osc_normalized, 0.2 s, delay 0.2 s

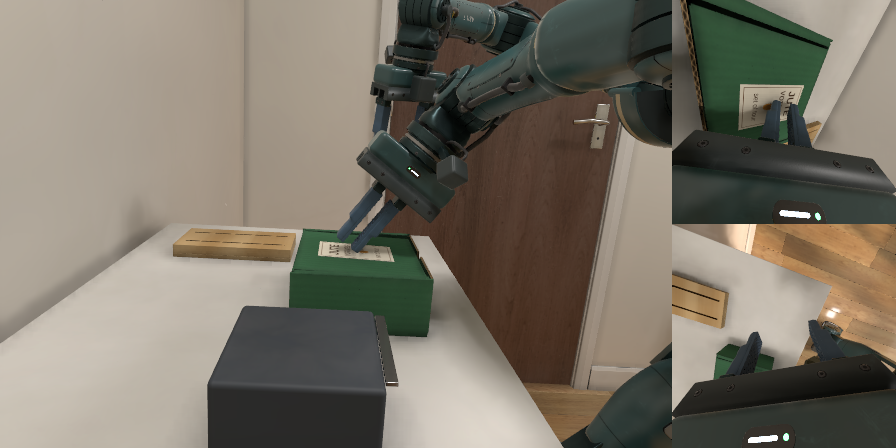R 467 -245 181, 10 -15 -98, -85 -53 0, 66. L 538 -3 85, 59 0 -81, 81 1 59, 12. Base. Camera 556 578 243, 1 -97 -24, -100 -2 5

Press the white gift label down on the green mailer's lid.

[0.000, 0.000, 0.000, 0.000, 0.000, 0.000, -0.21, -0.095, -0.004, 0.051, 0.000, 0.000, 0.000, 0.77, 0.000, 0.000, 0.000]
